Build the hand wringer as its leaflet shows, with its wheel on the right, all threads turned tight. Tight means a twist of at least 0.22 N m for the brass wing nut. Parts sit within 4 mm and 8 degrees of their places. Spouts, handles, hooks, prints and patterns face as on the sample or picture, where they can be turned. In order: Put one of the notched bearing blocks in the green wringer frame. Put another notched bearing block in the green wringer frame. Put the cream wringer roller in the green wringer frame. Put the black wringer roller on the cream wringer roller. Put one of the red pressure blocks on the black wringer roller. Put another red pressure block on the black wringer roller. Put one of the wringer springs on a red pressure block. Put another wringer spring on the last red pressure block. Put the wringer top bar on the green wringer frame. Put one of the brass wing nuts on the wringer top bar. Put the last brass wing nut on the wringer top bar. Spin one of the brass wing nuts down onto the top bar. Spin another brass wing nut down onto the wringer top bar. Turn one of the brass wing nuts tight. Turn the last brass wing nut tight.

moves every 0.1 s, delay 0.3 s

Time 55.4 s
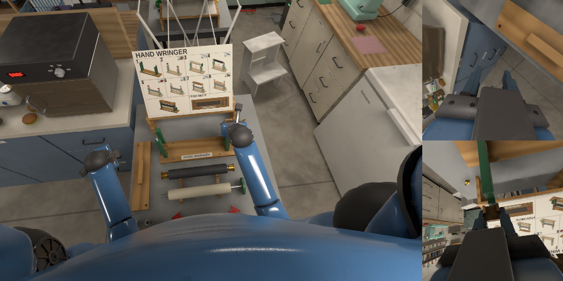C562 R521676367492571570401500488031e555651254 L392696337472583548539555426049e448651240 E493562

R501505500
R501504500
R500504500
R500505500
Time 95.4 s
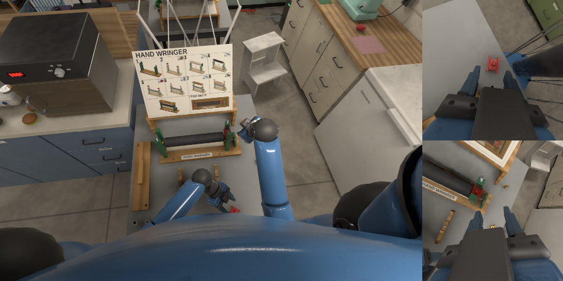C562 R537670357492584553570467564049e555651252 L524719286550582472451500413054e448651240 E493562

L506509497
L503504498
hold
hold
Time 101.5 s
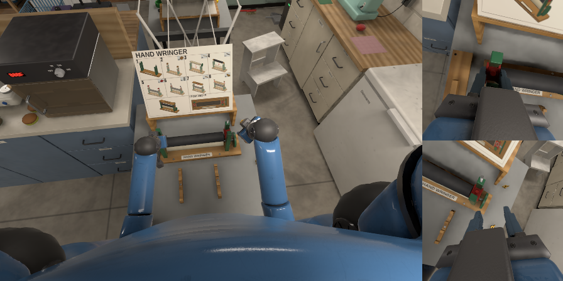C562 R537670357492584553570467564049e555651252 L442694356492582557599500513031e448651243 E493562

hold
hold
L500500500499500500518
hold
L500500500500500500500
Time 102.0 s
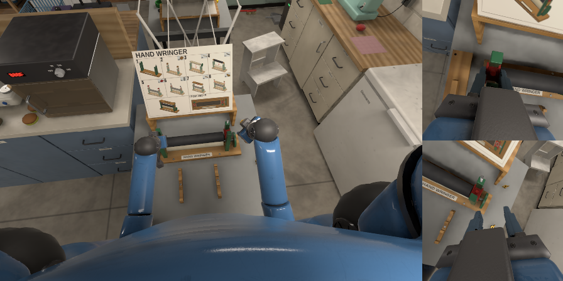C562 R537670357492584553570467564049e555651253 L442694356492582557599500513031e448651243 E493562

hold
hold
hold
hold
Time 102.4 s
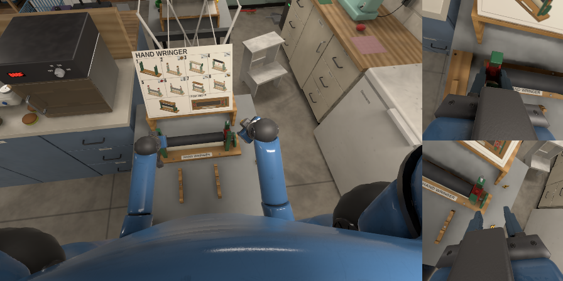C562 R537670357492584553570467564049e555651252 L442694356492582557599500513031e448651243 E493562

hold
hold
hold
R502502502500497499500 L500496497500500500495
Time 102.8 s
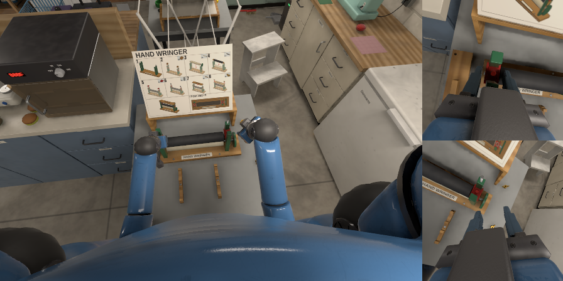C562 R537670357492584553570467564049e555651252 L442694356492582557599500513049e448651243 E493562

R505505506501493497500 L501490493
R509509511502488495500 L502481488
R512513516502483493500 L502474483
R515517521503478491500 L503470478
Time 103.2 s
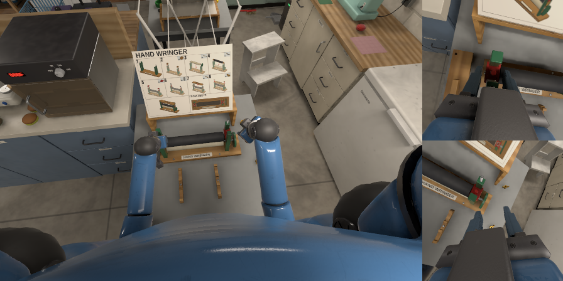C562 R538671357491584553567466566049e555651253 L442693355492582557599500513049e448651243 E493562

R518519524504475489500 L504470475499502502500
R519519525505473488500 L503485468494508508500
R519519525505472488500 L503502462489514514500
R520519526506473488500 L502514460487518517500
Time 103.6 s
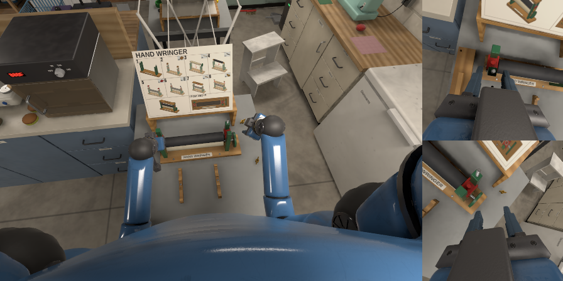C562 R543678365485584553541456580049e554651257 L443681347492582557599501513044e448651237 E493562

R520518526507473488500 L501521459485520518500
R519517525507473488500 L500523457484521518500
R518516524508474488500 L499522455483521517500
R516513521508477490500 L499521453482521516500
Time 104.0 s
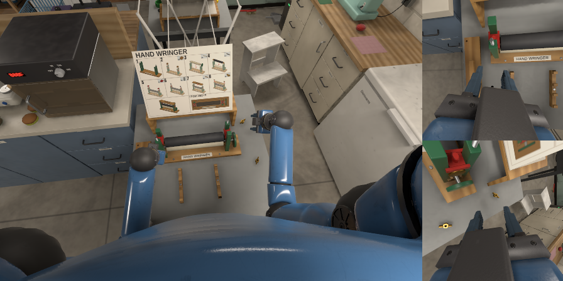C562 R552687377478582552497446584049e556650267 L444683330485588545597522489044e447650228 E493562

R514510518506481491500 L498520452482521514500
R510507512504487494500 L498520452481520513500
R505504507503492496500 L498519453480520513500
R502501503 L498518454478519512500
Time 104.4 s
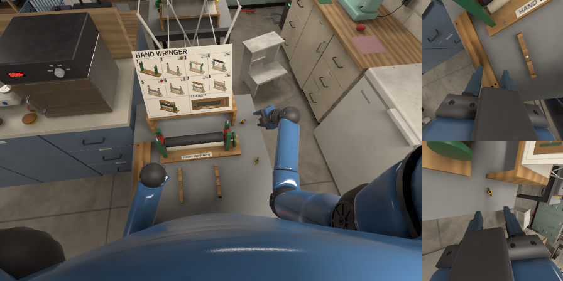C562 R559693387471581552459441569049e559648278 L444692310474593528579537451044e443648218 E493562

L498517456477518511500
R500500500500500500500 L498515460476517510500
L497514463475514510500
R500500500 L494517469479511508500
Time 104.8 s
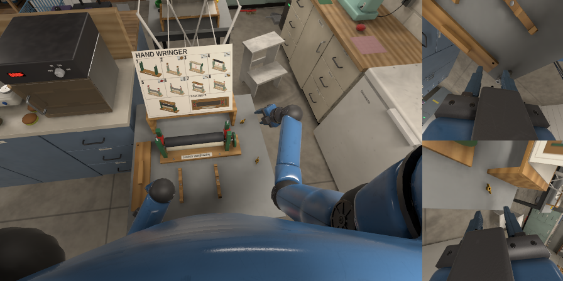C562 R561695390470580551449441562049e561646282 L444702287460592505549526417044e435645211 E493562

L491520476484508505500
L491517485491504502500
L494512493497501501500
L497506498
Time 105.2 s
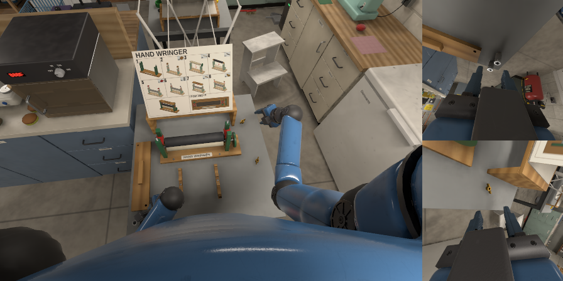C562 R561695390470580551449441562049e561646282 L441708274449585487532504405044e432646213 E493562

hold
hold
hold
hold
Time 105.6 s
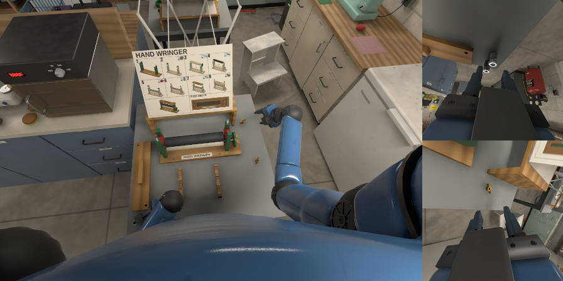C562 R561695390470580551449441562049e561646282 L439713272448584483530500405044e433645213 E493562

L498503499
L495508498
L492514496
L490517496
L489518496
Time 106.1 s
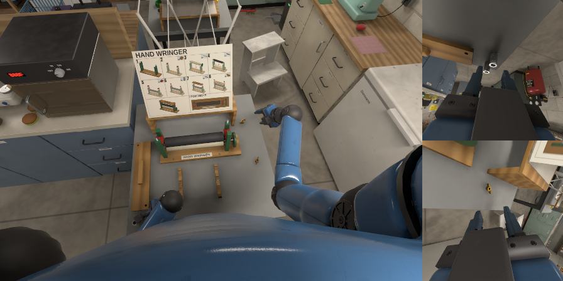C562 R561695390470580551449441562049e561646282 L439714271448584483530500405044e433645212 E493562

L490517497
L492513498
L495508498
L497504499
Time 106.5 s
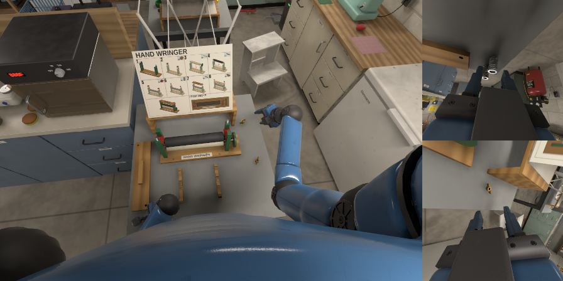C562 R561695390470580551449441562049e561646282 L434721270448584483530500405044e434645211 E493562

hold
hold
hold
L501499500500500499474
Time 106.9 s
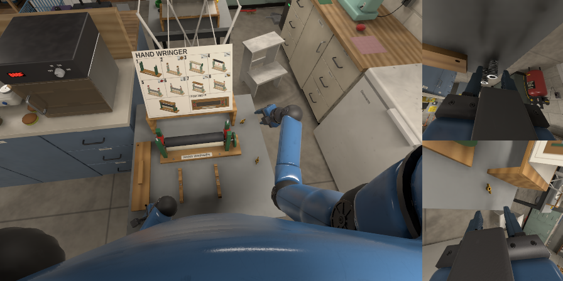C562 R561695390470580551449441562049e561646282 L432724269448584483530500405044e436645210 E493562

hold
L500500499
hold
hold
hold
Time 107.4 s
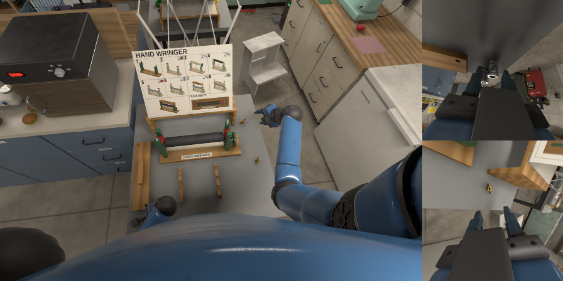C562 R561695390470580551449441562049e561646282 L432724269449584483530500405038e436645210 E493562

hold
L500500500500500500496
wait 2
L500494500
L501487502
L506479508502503497500
L513473516505508493500
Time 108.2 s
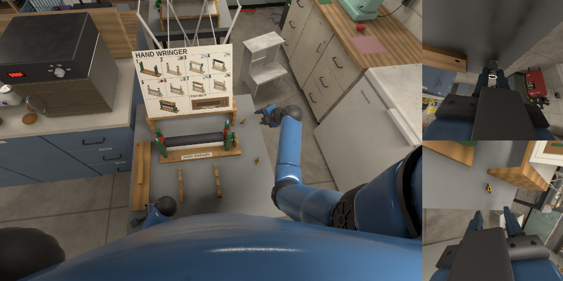C562 R561695390470580551449441562049e561646282 L432724269449584483530499405021e436645210 E493562

L524475528509514487500
L533481539513519483500
L537483545514521484500
L538482545514521486500
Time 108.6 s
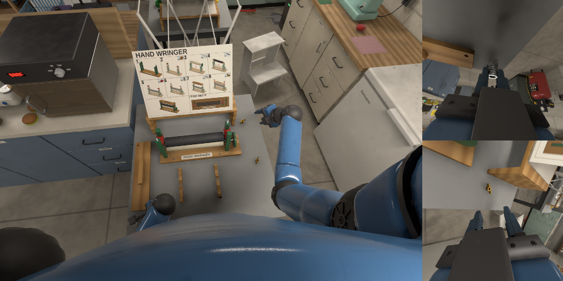C562 R561695390470580551449441562049e561646282 L435716273452587490524502403021e434644207 E493562

L537481544512521489500
L537479542510521493500
L536478540508521496500
L536478539507520497500
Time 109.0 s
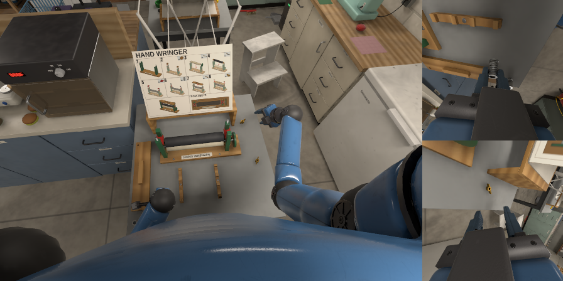C562 R561695390470580551449441562049e561646282 L453706294478595522493521402021e434644209 E493562

L535478539505519499500
L535478538504519501500
L535477538504519502500
L535477537503519503500
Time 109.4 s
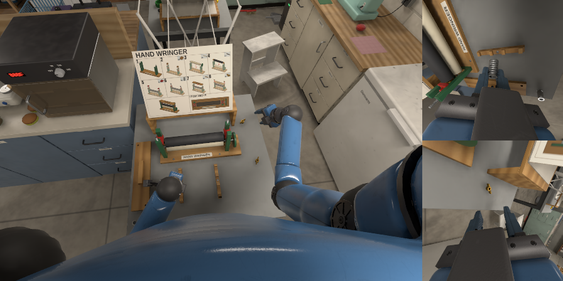C562 R561695390470580551449441562049e561646282 L466698309491593536468532411021e436647217 E493562

L535477537503519504500
L534478536503518505500
L535479537503518507500
L535480537504519508500
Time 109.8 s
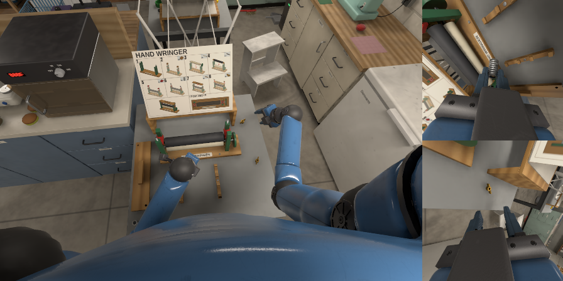C562 R561695390470580551449441562049e561646282 L482688326500591543443535426021e444651233 E493562

L536481537504519509500
L536484537504518511500
L535487538505518514500
L535491537505518516500
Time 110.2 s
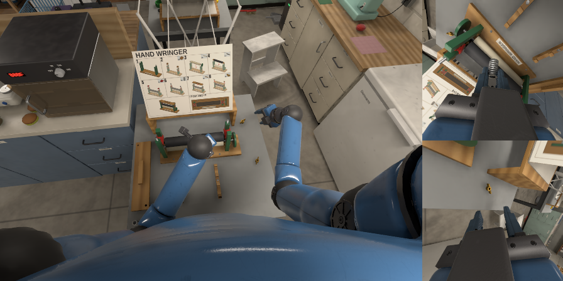C562 R561695390470580551449441562049e561646282 L499678345504588547418530450021e458649256 E493562

L533495533504516516500
L527499528503513515500
L516505517502508510500
L506509506501504504500
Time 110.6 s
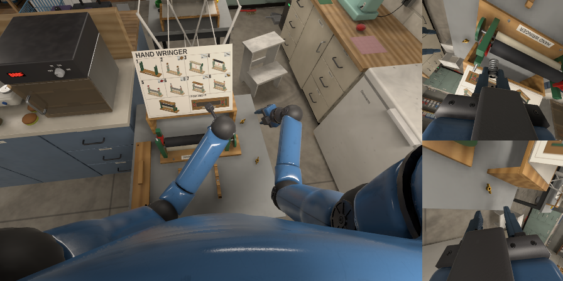C562 R561695390470580551449441562049e561646282 L513673360499586551405514473021e468644268 E493562

L500508500
hold
L499500499
hold
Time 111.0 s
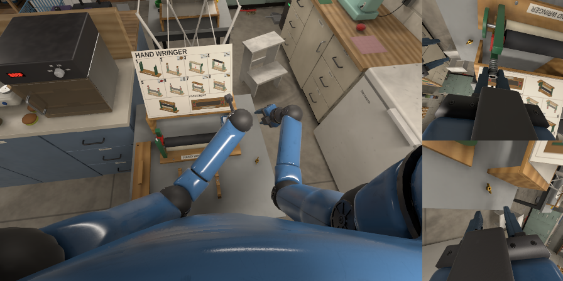C562 R561695390470580551449441562049e561646282 L521675368492584554401499487021e476639275 E493562

hold
L500501500
L500502500
L499503499
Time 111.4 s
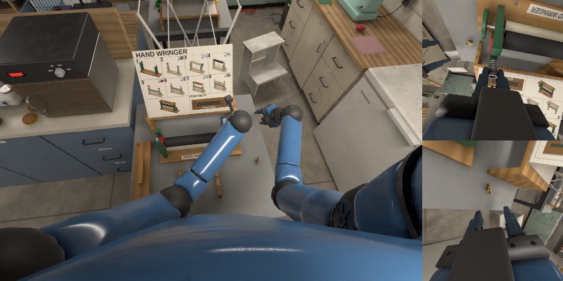C562 R561695390470580551449441562049e561646282 L521676369493584554401500487021e476639275 E493562

L499504499
L500505499
L500505499
L500505499
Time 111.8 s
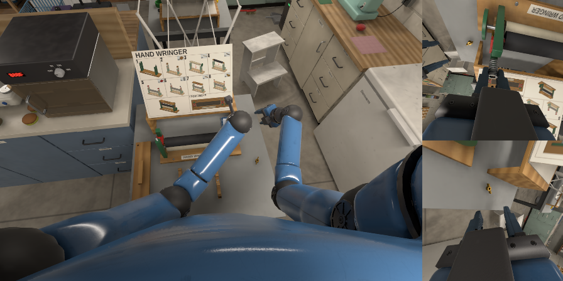C562 R561695390470580551449441562049e561646282 L521677368493584554401500487021e476639275 E493562

L500505500
L500505500
L500505500
L500505499
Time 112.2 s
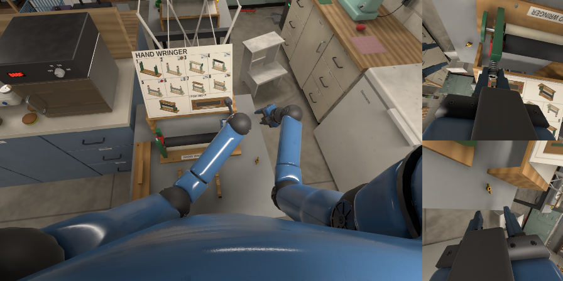C562 R561695390470580551449441562049e561646282 L521679368493584554401500487021e475639275 E493562

L500505499
L500505500
L500505500
L500504500
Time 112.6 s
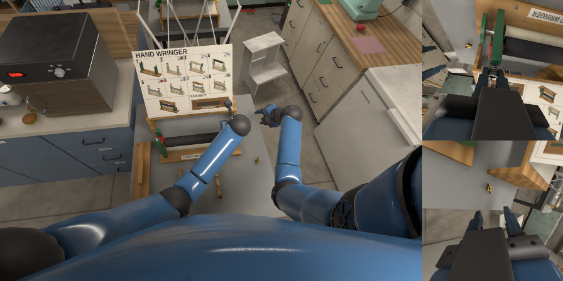C562 R561695390470580551449441562049e561646282 L521681368493584554401500487021e475640274 E493562

L500505500
L500505500
L500504499
L500503499
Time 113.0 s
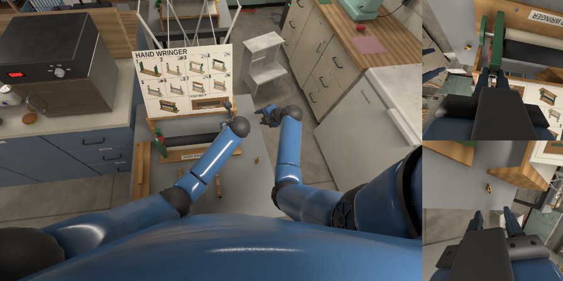C562 R561695390470580551449441562049e561646282 L521684368493584554401500487021e475640274 E493562

L500502500
L500501500
hold
hold
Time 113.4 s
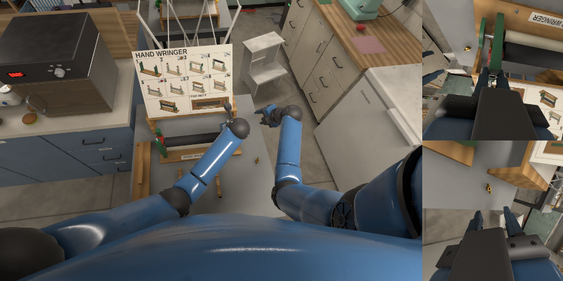C562 R561695390470580551449441562049e561646282 L521686368493584554401500487021e475640274 E493562

L500501500500499499518
hold
L500501500500500500500
hold
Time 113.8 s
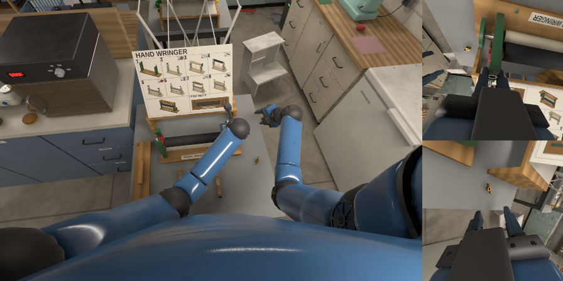C562 R561695390470580551449441562049e561646282 L521686368493584554401500487021e475640274 E493562

hold
hold
hold
hold
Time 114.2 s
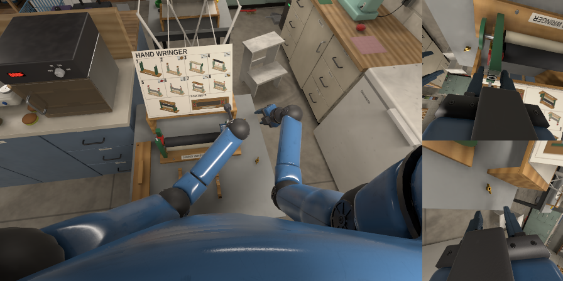C562 R561695390470580551449441562049e561646282 L521687368493584554401500487039e475640274 E493562

hold
R499499500499503502500 L500494497500500500505
R497498499498506504500 L501488492
R495497499496510507500 L501479485500499499500
R492496498493515511500 L499474480500496497500
R490493498491520514500 L492481477500488490500
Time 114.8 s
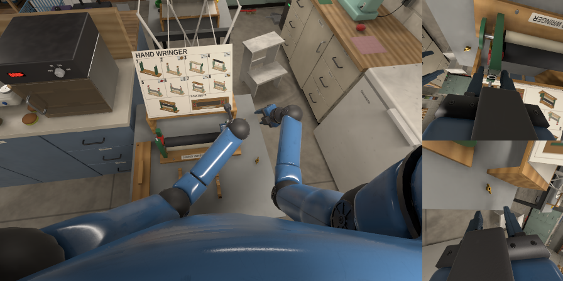C562 R561695390470580551451441564049e561646282 L521685368493584554401500487039e475640274 E493562

R489492498490523516500 L486492477499479484500
R488492498490524517500 L482502479498474481500
R487491498489524517500 L481508483498473480500
R488490499489524516500 L480510484498472480500
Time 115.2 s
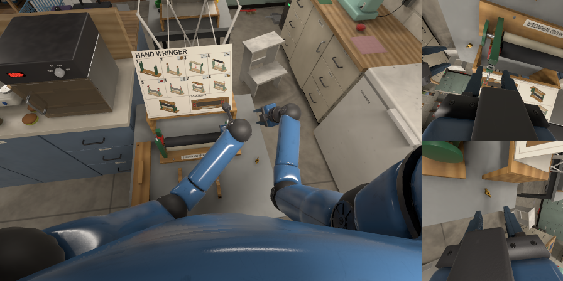C562 R558693390469581550476442578049e560646282 L520676360494584554403507478044e472643269 E493562

R489490499489524516500 L480510483497472481500
R488490498489524517500 L479510481497472482500
R488488498489524516500 L478510480497472482500
R490489498490522514500 L476510479497471483500
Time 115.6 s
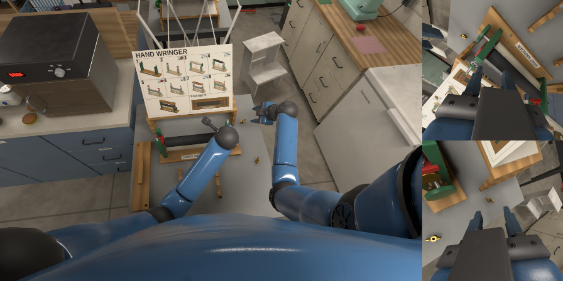C562 R553689389467581549520455587049e559647281 L512679351499586550426533442044e464647261 E493562

R492491499492518512500 L474510478497470485500
R494494499494512509500 L473510477497470486500
R496495500496507505500 L473510476497469486500
R498497500498503502500 L472510475498469487500
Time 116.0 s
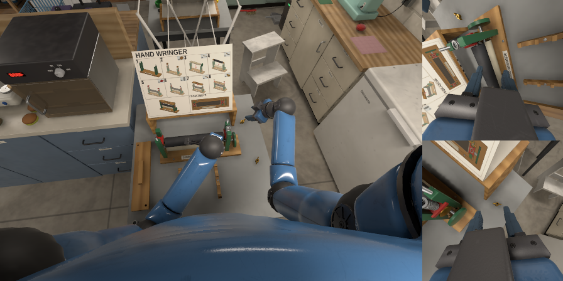C562 R548685388466581548559478578049e558647281 L502683342502588547469545416044e456650252 E493562

L470510474498469488500
L469511473498468488500
R500500500500500500500 L469511473499468489500
L468511473499468490500
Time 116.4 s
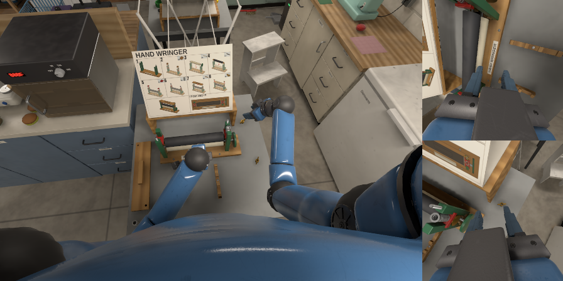C562 R546683388465581547570489571049e558647282 L490688332500590544520543412044e448651240 E493562

L468511472499468490500
L470510473500468490500
L471510474500468491500
L472510474499468492500
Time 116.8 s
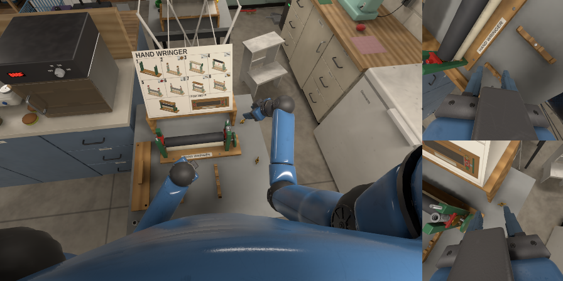C562 R546683388464581547570489571049e558647282 L476693320495591541566534433044e440650227 E493562

L473509475499467493500
L474508476500467494500
L475508477500467495500
L477508478500466495500
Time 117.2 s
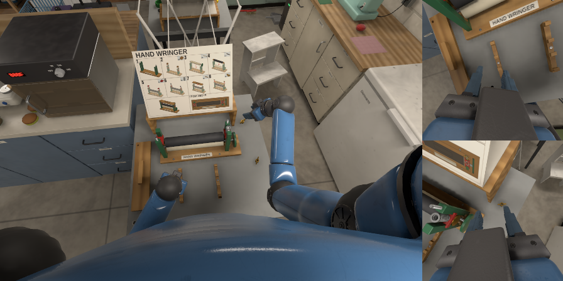C562 R546683388464581547570489571049e558647282 L463697308489592536594522473044e435646214 E493562

L479507478500466496500
L480506479500467498500
L481506481501467499500
L482506481501466500500
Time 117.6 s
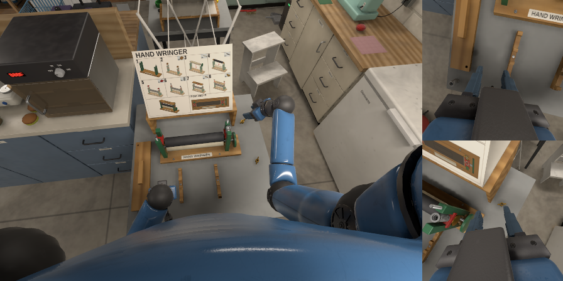C562 R546683388464581547570489571049e558647282 L452701297481594528596513523044e434643206 E493562

L483505482501466502500
L485505483501467503500
L486504484502467504500
L486503484503467505500
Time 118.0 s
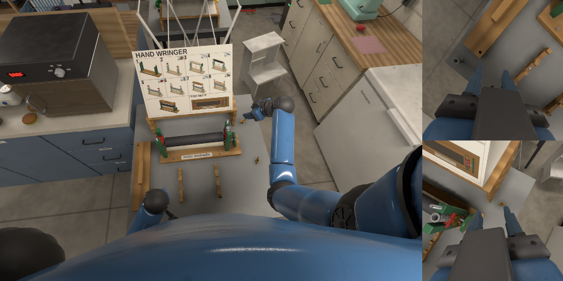C562 R546683388465581547570489571049e558647282 L444704288471594517573510568044e435642203 E493562

L486504483504467507500
L486505483505468508500
L485506483505469509500
L483510484505472509500
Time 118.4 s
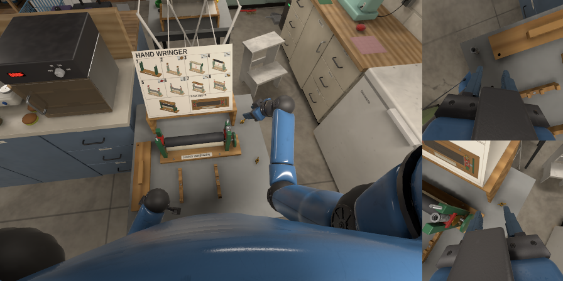C562 R546683388465581547570489571049e558647282 L437705281460592502529511595044e436643204 E493562

L483514486505477508500
L487514491503486505500
L492511495501495502500
L496506498
